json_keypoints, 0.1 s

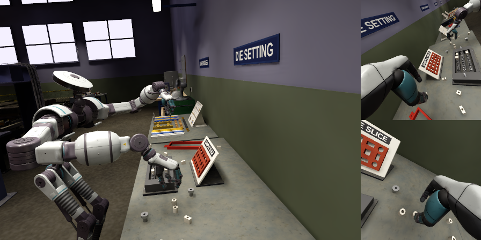R 824 -436 976, 4 1 -100, 100 0 4, 22, tips 21 28 153, 22 88 154, 9 54 93. L 686 296 1187, 15 -13 -98, -74 64 -20, 22, tips 22 -28 154, 22 -88 155, 9 -55 93. Base. Camera 1060 -1370 1497, -17 96 -22, 98 16 -8
{"right": {"points": [819.1, -437.6, 1095.5, 803.1, -436.3, 974.7, 845.3, -436.1, 976.5], "thumb": [21.0, 28.4, 153.0], "index": [22.2, 88.1, 154.2], "middle": [8.9, 54.1, 93.1]}, "left": {"points": [668.3, 311.9, 1304.1, 670.6, 309.4, 1182.3, 701.9, 282.2, 1190.8], "thumb": [21.7, -28.4, 153.6], "index": [22.3, -87.8, 154.9], "middle": [8.9, -54.6, 92.9]}, "base": [0.0, 0.0, 0.000]}

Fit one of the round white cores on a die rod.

{"right": {"points": [836.8, -487.9, 1089.0, 821.2, -486.7, 968.2, 863.3, -487.9, 970.1], "thumb": [21.2, 29.0, 153.1], "index": [22.1, 87.9, 154.2], "middle": [8.8, 54.2, 92.6]}, "left": {"points": [668.1, 311.7, 1304.1, 670.5, 309.2, 1182.4, 701.6, 282.2, 1190.8], "thumb": [21.6, -28.4, 153.7], "index": [22.3, -87.7, 154.9], "middle": [8.9, -54.7, 93.1]}, "base": [0.0, -0.2, 0.000]}
